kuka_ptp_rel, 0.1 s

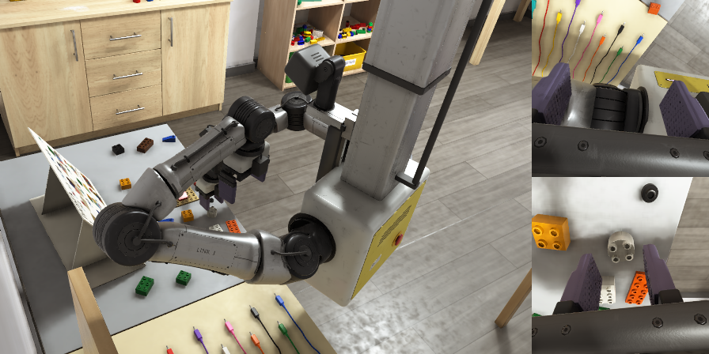R joints 86 15 -99 99 84 -81 94, 468 13 58, 0 0 -100, -16 -99 0, 45. L joints 127 54 -63 136 149 -108 98, 199 222 427, 1 1 -100, 1 -100 -1, 94. Torso joints 201. Base. Camera -317 916 1182, 42 -64 -64, -77 -62 11

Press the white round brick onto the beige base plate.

R: PTP_REL {A1 -0.06, A2 0.03, A3 -0.04, A4 0.07, A5 -0.07, A6 0.03, A7 0.06}
